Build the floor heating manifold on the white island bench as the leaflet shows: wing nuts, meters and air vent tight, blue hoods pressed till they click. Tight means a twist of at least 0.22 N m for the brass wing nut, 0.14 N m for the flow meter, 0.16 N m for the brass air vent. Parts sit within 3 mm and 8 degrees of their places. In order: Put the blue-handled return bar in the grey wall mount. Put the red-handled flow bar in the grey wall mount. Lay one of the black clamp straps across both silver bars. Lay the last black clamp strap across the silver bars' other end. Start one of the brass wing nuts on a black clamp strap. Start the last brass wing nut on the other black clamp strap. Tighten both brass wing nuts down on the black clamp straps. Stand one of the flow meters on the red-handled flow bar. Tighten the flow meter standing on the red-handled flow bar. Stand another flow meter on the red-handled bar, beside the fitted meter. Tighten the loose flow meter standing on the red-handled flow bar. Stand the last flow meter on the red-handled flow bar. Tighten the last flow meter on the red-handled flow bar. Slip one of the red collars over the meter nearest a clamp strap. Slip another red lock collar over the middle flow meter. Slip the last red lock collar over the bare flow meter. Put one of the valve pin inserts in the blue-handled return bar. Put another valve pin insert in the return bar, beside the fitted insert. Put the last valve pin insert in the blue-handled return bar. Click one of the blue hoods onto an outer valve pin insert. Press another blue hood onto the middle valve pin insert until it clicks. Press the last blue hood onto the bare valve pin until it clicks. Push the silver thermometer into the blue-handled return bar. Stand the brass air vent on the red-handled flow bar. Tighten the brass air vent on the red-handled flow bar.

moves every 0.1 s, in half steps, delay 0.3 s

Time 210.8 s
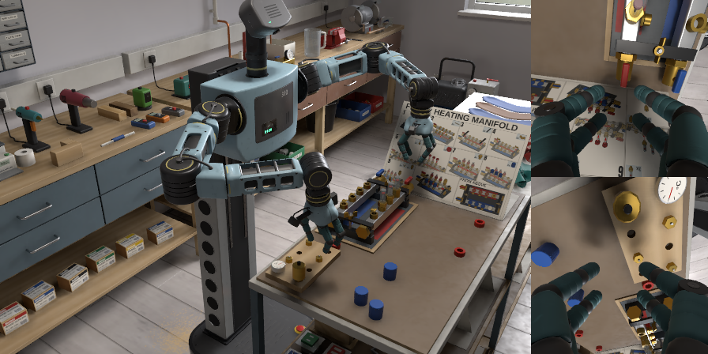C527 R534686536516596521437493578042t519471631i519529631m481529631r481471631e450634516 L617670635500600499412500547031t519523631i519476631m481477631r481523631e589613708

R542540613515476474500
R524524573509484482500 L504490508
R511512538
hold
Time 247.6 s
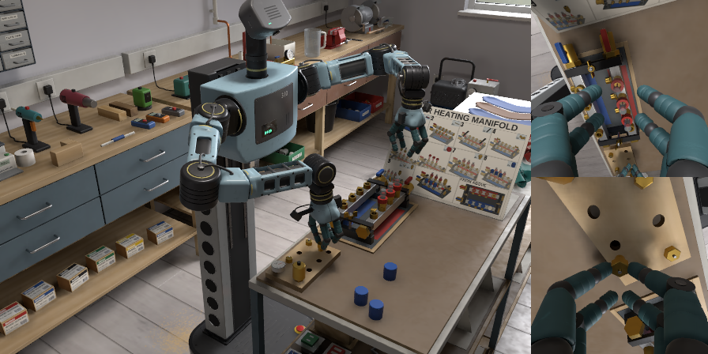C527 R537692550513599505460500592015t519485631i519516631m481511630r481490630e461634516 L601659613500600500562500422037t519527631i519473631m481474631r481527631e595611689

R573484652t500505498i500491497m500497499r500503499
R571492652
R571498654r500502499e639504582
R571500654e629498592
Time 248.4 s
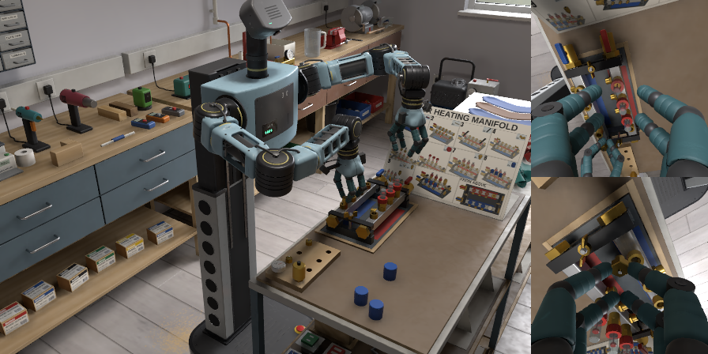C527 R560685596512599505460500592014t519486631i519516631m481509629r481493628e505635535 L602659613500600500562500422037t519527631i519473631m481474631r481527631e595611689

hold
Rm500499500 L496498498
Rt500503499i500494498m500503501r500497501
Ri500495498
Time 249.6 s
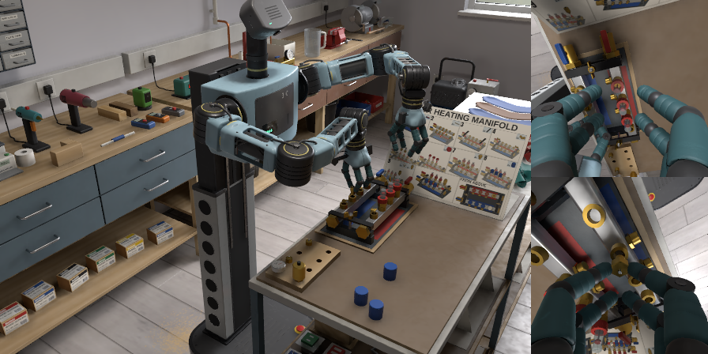C527 R566686607513599506460500592014t519485631i519516631m481510629r481490629e512636543 L602659613500600500562500422037t519527631i519473631m481474631r481527631e595612689

hold
R496504500i500494498m500501500r500499500
R496510500498500502500t500503499
R496516500
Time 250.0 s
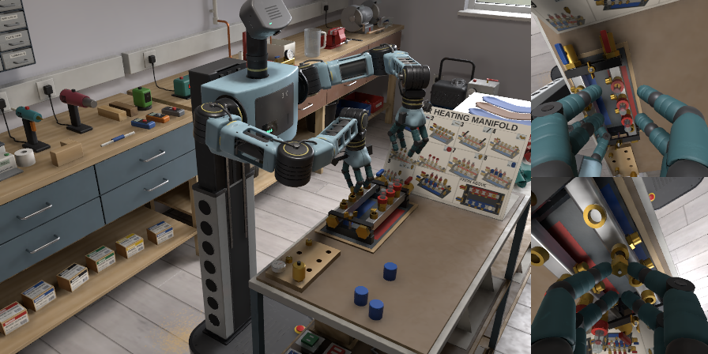C527 R566686607513599506460500592014t519485631i519516631m481510629r481491629e512636543 L602659613500600500562500422037t519527631i519473631m481474631r481527631e595612689

R496516500r500499500
R496512500500500500500
hold
hold
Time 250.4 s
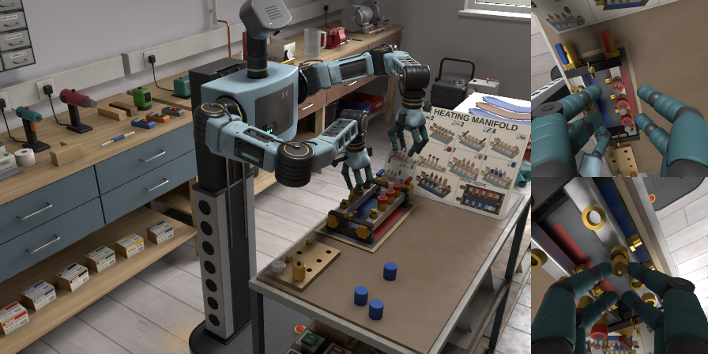C527 R566688607512599505460500592015t519485631i519516631m481510629r481490629e512637544 L602659613500600500562500422037t519527631i519473631m481474631r481527631e595612689

hold
Rt500504499r500501500
hold
R498504498
R498512498
R498514498t500502499i500497499
Rt500500499i500499500
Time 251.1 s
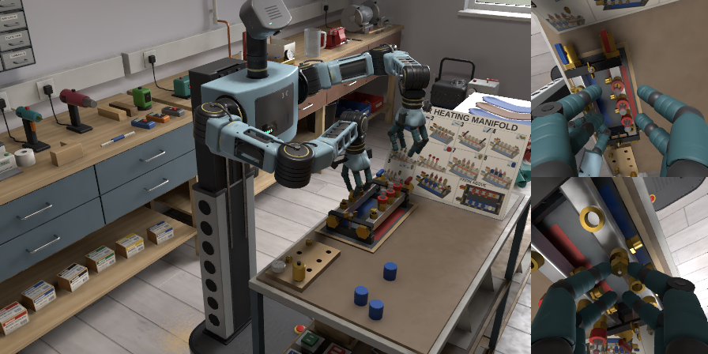C527 R566689607513599505460500592014t519485631i519516631m481511629r481490629e512637544 L602659613500600500562500422037t519527631i519473631m481474631r481527631e595612689

R496504500t500498500i500502500m500502500r500497500
Rt500496500i500504500m500505500r500495500
Rt500496500i500504500r500495500
hold
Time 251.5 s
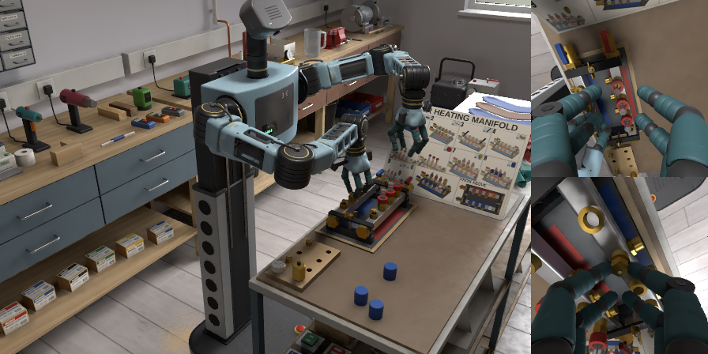C527 R566691607512599505460500592016t519484631i519516631m481511629r481490629e512638544 L602659613500600500562500422037t519527631i519473631m481474631r481527631e595612689

Ri500501500m500504501r500495501
Rm500504501r500495501
Rm500504502
Rr500497501
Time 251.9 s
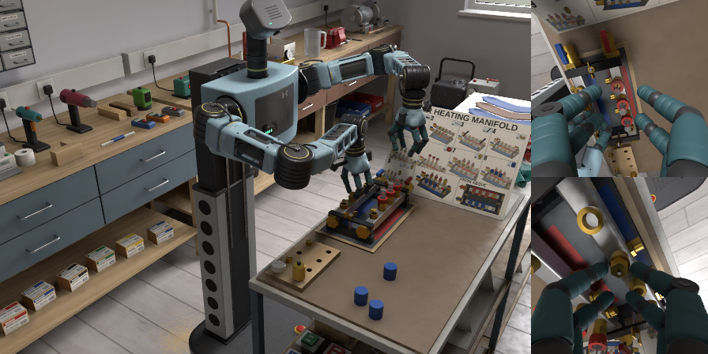C527 R565691607512599505460500592024t519480631i519520631m481515629r481485629e512638544 L602659613500600500562500422037t519527631i519473631m481474631r481527631e595612689

Rm500502501r500498501
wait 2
R483476485500488500500 L523498533
R463458465500474500500t500498500i500502500m500502500r500498500 L546498567
R430460430498450502500 L565498592500500498500
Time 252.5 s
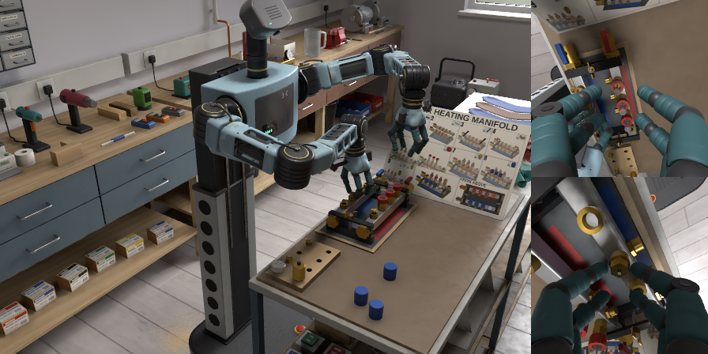C527 R565691607512599505460500592024t519480631i519520631m481519631r481480631e512638544 L602659613500600500562500422037t519527631i519473631m481474631r481527631e595612689

R399480401498426502500 L565498594
R378506380498410504500 L546496569
R368524368500404502500 L523496537
R364538368500402504500
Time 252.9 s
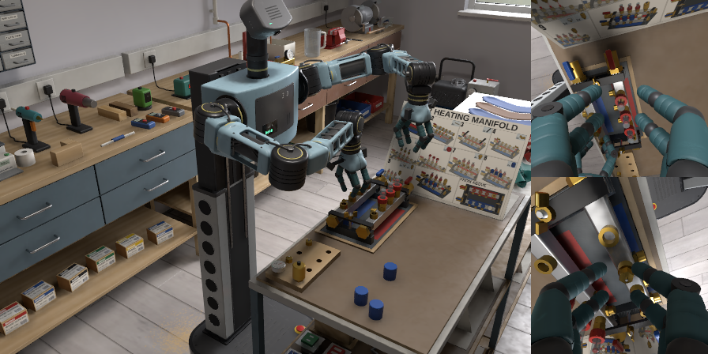C527 R557686599511599507441501581027t519478631i519522631m481521631r481479631e504636534 L611659625500600500562500422037t519527631i519473631m481474631r481527631e593614699

R368544372502404502500
R385542394502416502500
R409536415502434502500
R440524448500458502500
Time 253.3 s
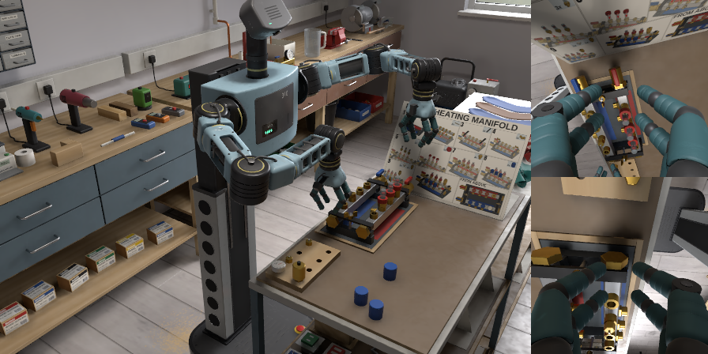C527 R537691578506599512409501541028t519478631i519522631m481521631r481478631e478636519 L614659629500600500562500422037t519527631i519473631m481474631r481527631e592615702

R469514473
hold
hold
hold
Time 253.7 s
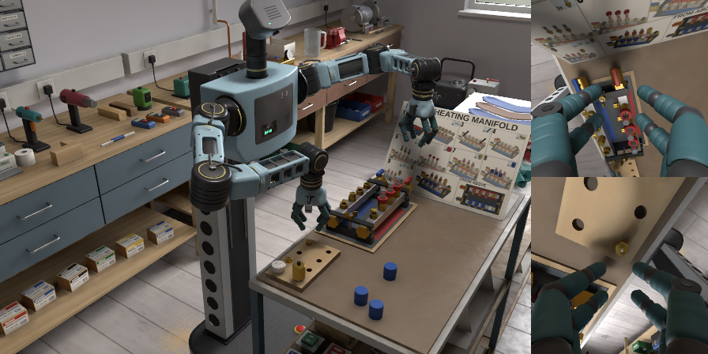C527 R525696567502599514401500513028t519478631i519522631m481521631r481478631e462636516 L614659630500600500562500422037t519527631i519473631m481474631r481527631e592615702

hold
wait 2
L498498500
hold
hold
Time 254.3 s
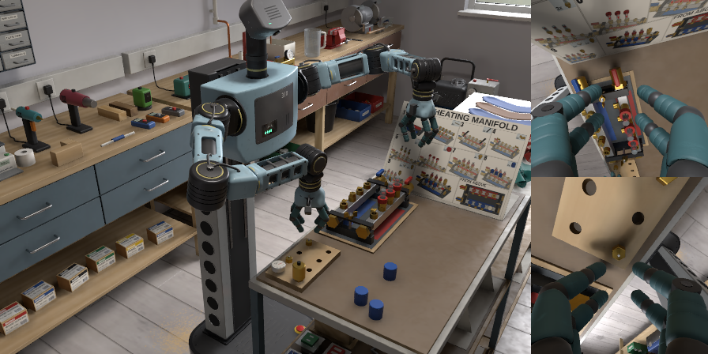C527 R525696567501599513401500512028t519478631i519522631m481521631r481478631e462636516 L614659629500600500562500422037t519527631i519473631m481474631r481527631e592615702

R498520500500498498500
R498540498
R498554498
R498552500
R498538500
R498522500
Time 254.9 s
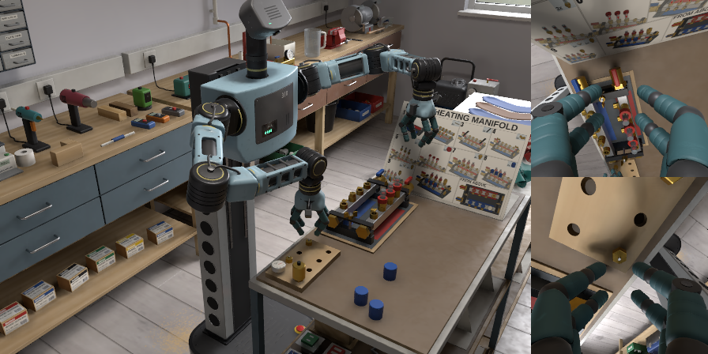C527 R525701567502599513401500511028t519478631i519522631m481521631r481478631e462638516 L614659629500600500562500422037t519527631i519473631m481474631r481527631e592615702

hold
hold
hold
Rt500505500i500495500m500495500r500505500
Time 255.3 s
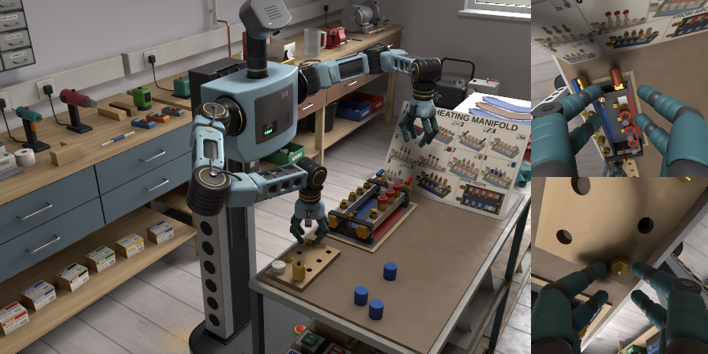C527 R525706567502599513401500511028t519478631i519522631m481521631r481478631e462640517 L614659629500600500562500422037t519527631i519473631m481474631r481527631e592615702

hold
Rm500495500
R498500502502498500500t500504500i500495500m500495500r500505500
Rt500503499i500494498m500495498r500505498
Rt500512496i500482493m500482493r500518493
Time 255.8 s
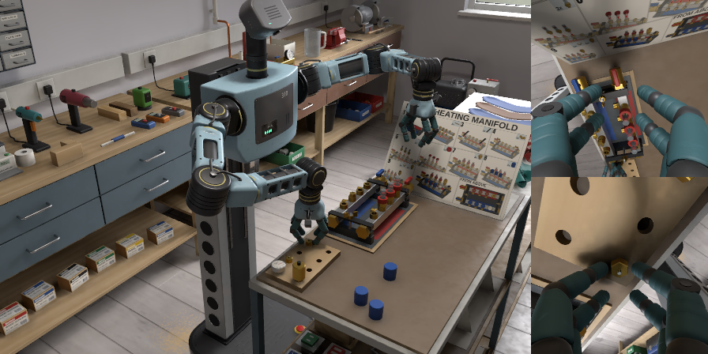C527 R525706567502599513401500511021t519482631i519519631m481518631r481482631e462640517 L614659629500600500562500422037t519527631i519473631m481474631r481527631e592615702

Rt500517492i500473487m500474487r500526487
R498500500i500476488m500479489r500521489
Rt500512495i500481492m500490495r500510495
R498500500t500508497i500486495m500495498r500505498
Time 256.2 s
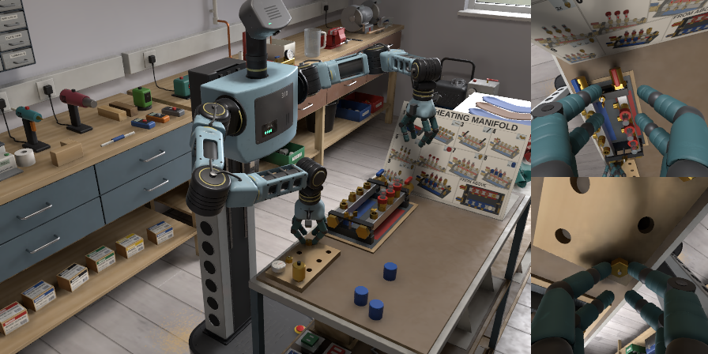C527 R525706567502599514401500510013t519485630i519515630m481508628r481492628e462640517 L614659629500600500562500422037t519527631i519473631m481474631r481527631e592615702

Rt500509497i500485494m500494498
Rm500494497r500506497
Rr500506497
Rt500509497i500486495m500494497r500506498
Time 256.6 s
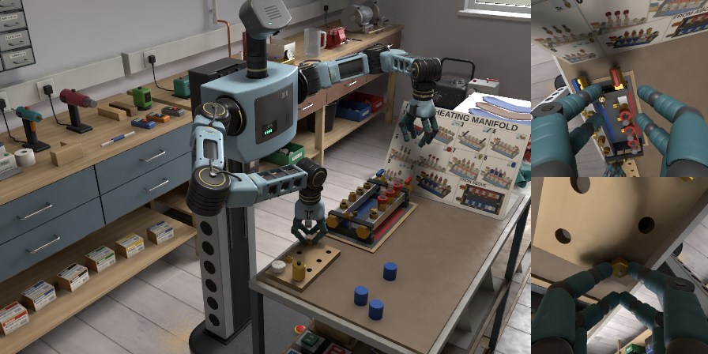C527 R525706567502599514401500510013t519486630i519515630m481506628r481494628e462640517 L614659629500600500562500422037t519527631i519473631m481474631r481527631e592615702

Rm500495498r500505498
Ri500487495
R498494500t500507498i500489496m500498499r500503499
R498466500t500506498i500490496r500502499e502478496
R502430506i500490497m500498499e506468494
R521402529i500491497m500498499r500501499
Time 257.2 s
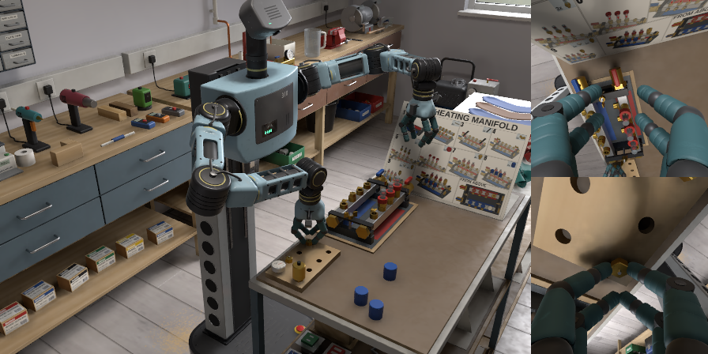C527 R525706567502599514401500510013t519485630i519515631m481506628r481494628e462640517 L614659629500600500562500422037t519527631i519473631m481474631r481527631e592615702

R544392557t500507498i500490497r500502499
R571404588i500489496m500497499r500503499
R590424609i500488496
R600446625502500500500
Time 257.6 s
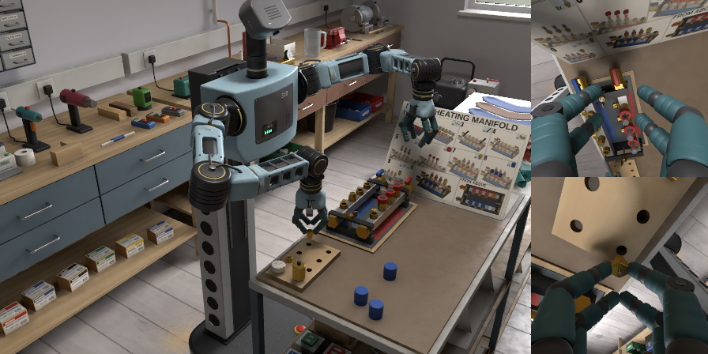C527 R528693570502599514401501510014t519485630i519515631m481507628r481493628e466635516 L614659629501600500562500422037t519527631i519473631m481474631r481527631e592615702

R602462631t500506498i500490496m500498499r500502499
R604474633504502500500t500505498i500491497m500499500r500501500
R604484635i500492497m500501500r500499500 L496498500
R604494635t500504498i500493497
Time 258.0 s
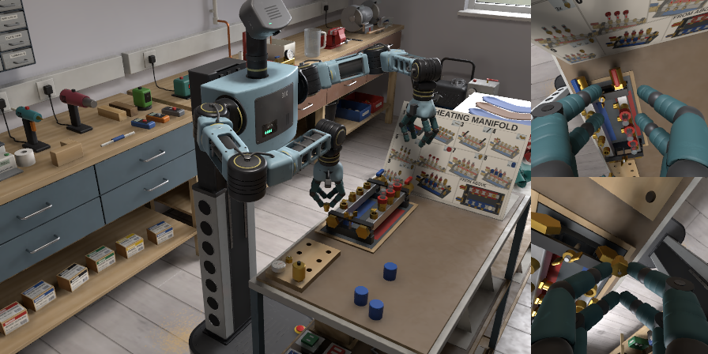C527 R543683588501599514401499510014t519486631i519515631m481507628r481493628e490633524 L614659629500600500562500422037t519527631i519473631m481474631r481527631e592615702

R602506631t500504499i500494498m500501500r500499500
R588522611t500505499i500492497m500499500r500501500
R567532586502500496500t500508497i500488495m500495498r500505498
R540528551i500487495m500494498
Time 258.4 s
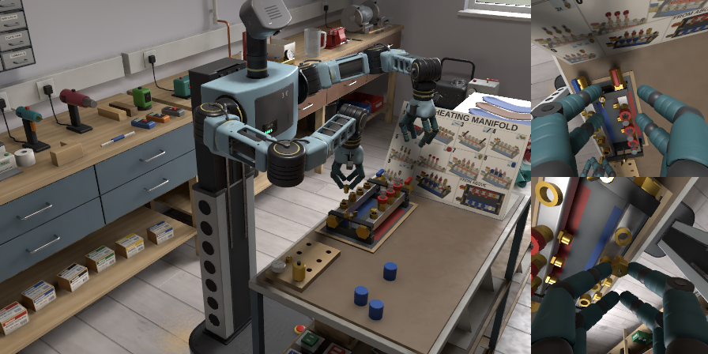C527 R560681609500599515401498511014t519485631i519515631m481508629r481492628e511632541 L614659630500600500562500422037t519527631i519473631m481474631r481527631e592614702

Rt500508497m500495498
Rt500507498i500489496m500497499r500503499
R500502502t500506498m500498499r500502499
Ri500490497m500499500
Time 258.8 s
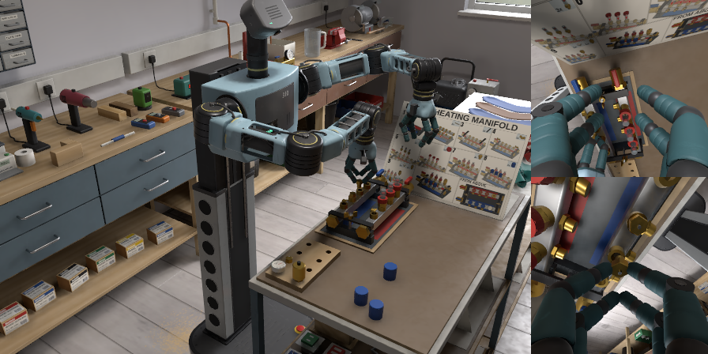C527 R569686620500599516401498511013t519486630i519515631m481506628r481493628e519634553 L614659630500600500562500422037t519527631i519473631m481474631r481527631e592614702

Rt500505498i500491497r500501500
R498502500i500492497m500501500r500500501
R498508500498500498500t500504499i500492498
R498514500i500493498r500499500
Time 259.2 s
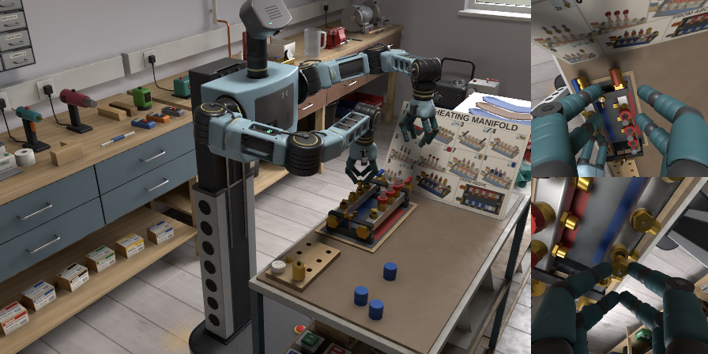C527 R569686620501599516401499511014t519486631i519515631m481507629r481493628e519634553 L614659629500600500562500422037t519527631i519473631m481474631r481527631e592614702

R498518502
R498518500m500501501r500499500
Rt500504499i500494498r500499500
hold
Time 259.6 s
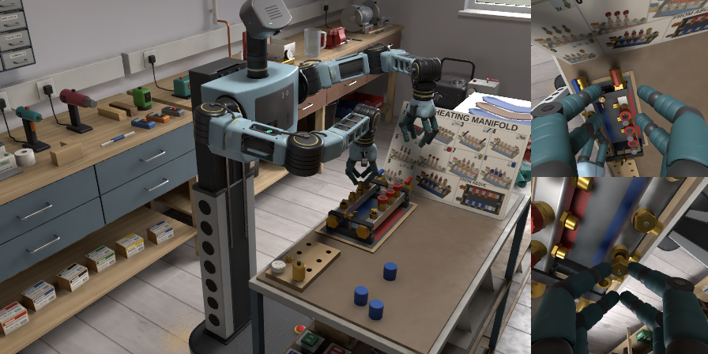C527 R570688620502599515401500511014t519485631i519516631m481508629r481492629e519635553 L614659629500600500562500422037t519527631i519473631m481474631r481527631e592614702

Rt500503499i500495498m500501500
Rm500501500r500498500
Rr500498501
R498498500i500494498r500499500
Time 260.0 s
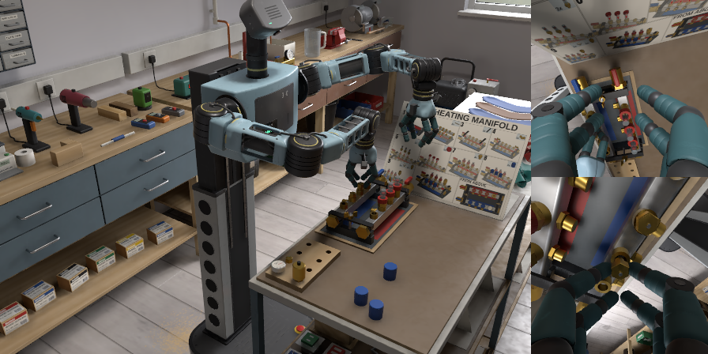C527 R570689620502599515401500511014t519486631i519516631m481509630r481491629e519635554 L614659630500600500562500422037t519527631i519473631m481474631r481527631e592614702

R498492500t500504498i500491497m500498499r500502499
R498486500t500505499i500490497m500496499r500504499
R496486500t500506498m500496498
R496488500t500507498i500488496m500495498r500505498
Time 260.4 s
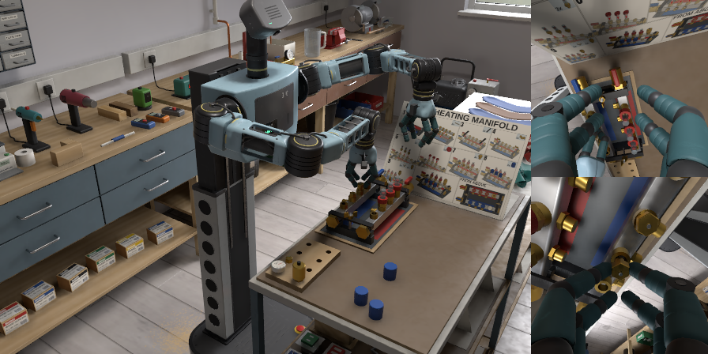C527 R570689620502599515401500511014t519486631i519516631m481509629r481490629e519635554 L614659630500600500562500422037t519527631i519473631m481474631r481527631e592615702

R496494500t500506498i500490497m500498499r500503499
Rt500505498i500492497m500500501r500501500
Rt500504499i500494498m500502501r500498501
Rt500503499i500495498m500503501r500497501
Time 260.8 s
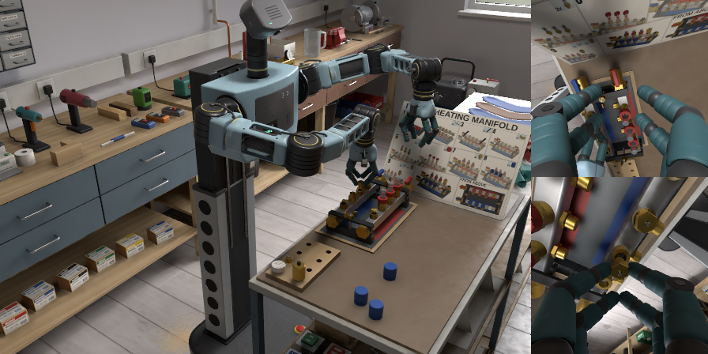C527 R570687620502599515401500511014t519485631i519515631m481507628r481493628e519634553 L614659629500600500562500422037t519527631i519473631m481474631r481527631e592614702

R496500500494500504500t500502499i500496499m500504501r500496501
R496504500488500508500i500497499
R496508500484502511500
R498516500488502508500t500505499i500493498m500498500r500502500
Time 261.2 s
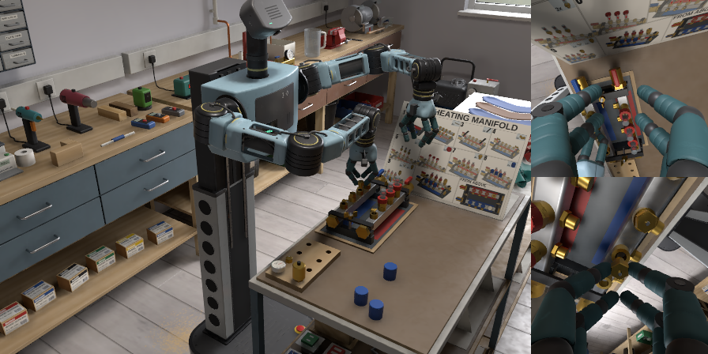C527 R570688620502599515401500511015t519485631i519516631m481509630r481491629e519634554 L614659629500600500562500422037t519527631i519473631m481474631r481527631e592614702

R498516498t500507498i500489496m500493498r500506498
Rt500508497i500487495m500492496r500508497
Rt500506498i500489496m500495498r500505498
Rt500505499i500492497m500500499r500500499
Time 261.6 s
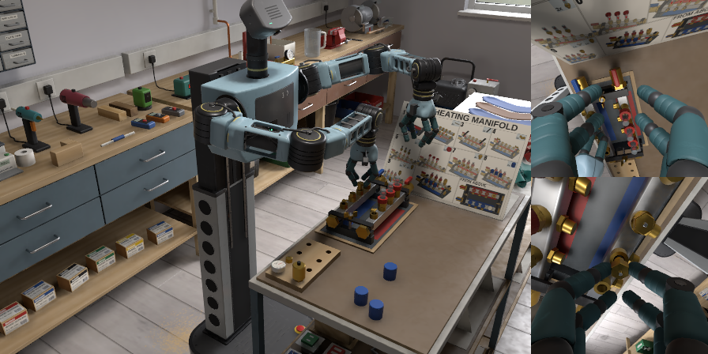C527 R570690620496600508401496512014t519486631i519516631m481509630r481491629e521634558 L614659630500600500562500422037t519527631i519473631m481474631r481527631e592614702

Rt500503499i500494498m500502501r500498501
Rt500503499i500495498m500503501r500497501
Rt500502499i500496499m500503502r500497502
R496500500i500497499m500504501r500496501
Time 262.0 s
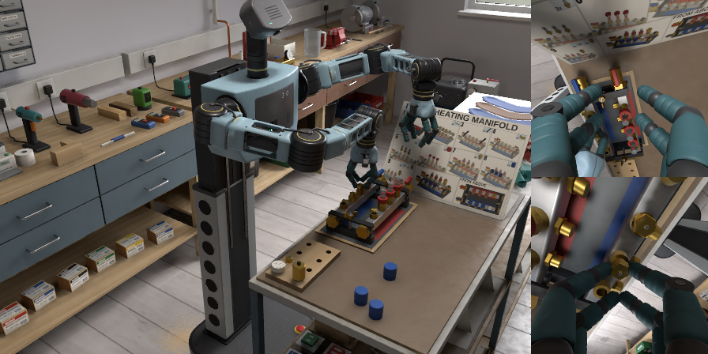C527 R570690620496600508401495512014t519485631i519516631m481507629r481492628e521634558 L614659629500600500562500422037t519527631i519473631m481474631r481527631e592614702

R496508500m500503501r500497501
R496514500t500501499i500497499
R498514500t500501500i500499500m500499500r500501500
Rt500499500i500501500m500499500r500501500
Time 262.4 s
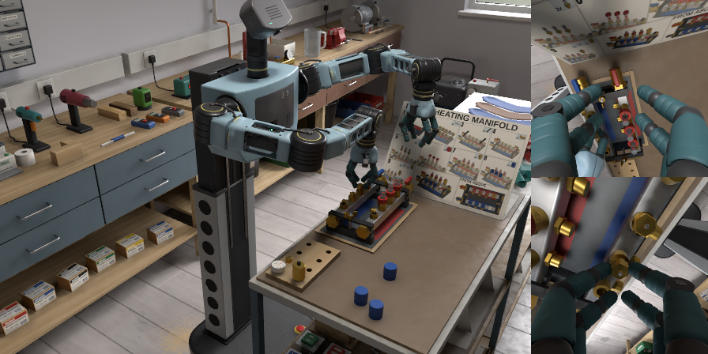C527 R569691620496600508401495512015t519485631i519516631m481511630r481489630e521634558 L614659630500600500562500422037t519527631i519473631m481474631r481527631e592614702

Rt500497500i500503500m500502500r500498500
Rt500495500i500505500m500504500r500496500
hold
Ri500502500m500503500r500496500
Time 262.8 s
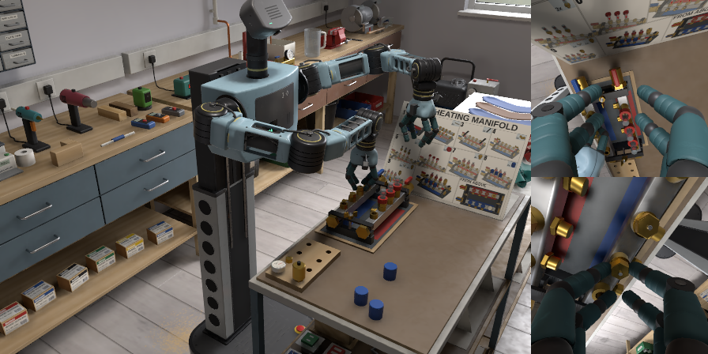C527 R570692620496600508401495512018t519484631i519517632m481511630r481489630e521635558 L614659630500600500562500422037t519527631i519473631m481474631r481527631e592614702

Rr500495500
hold
Rr500496501
hold
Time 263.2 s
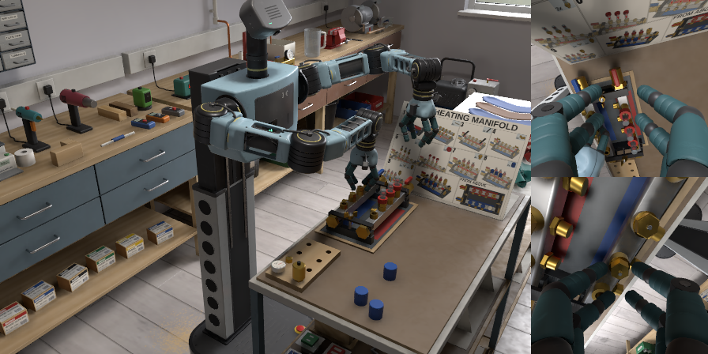C527 R570692620496600508401496512025t519480631i519521632m481515630r481486629e521635558 L614659630500600500562500422037t519527631i519473631m481474631r481527631e592614702

Rr500497501
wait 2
R488468488
R475442471502500500500t500499500i500501500m500504500r500494502
R448430438506500498500m500505501
R419444405510500498500m500505501
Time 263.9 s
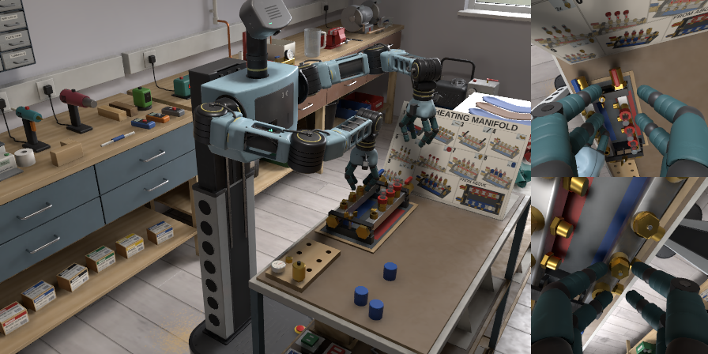C527 R569692620496600508401496512025t519479631i519521632m481515630r481483630e521635558 L614659630500600500562500422037t519527631i519473631m481474631r481527631e592614702

R398466377512500498500m500504501
R388486365512500498500
R386504362512500498500
R386514362512500500500m500501500
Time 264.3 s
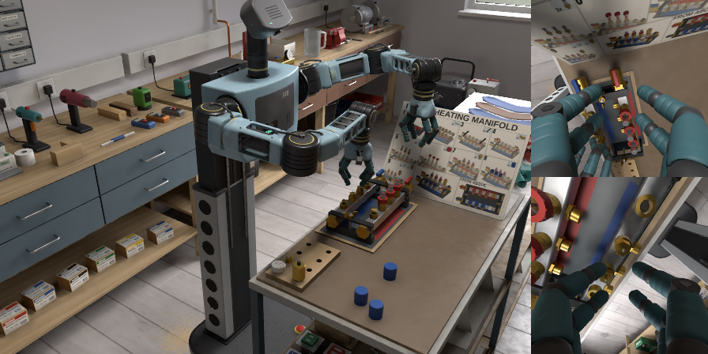C527 R560682608499599512401497512027t519479631i519522632m481520631r481479631e512632542 L614659630500600500562500422037t519527631i519473631m481474631r481527631e592614702

R384522364512498500500
R384528364512498500500
R384534364512500500500
R386536364512500500500
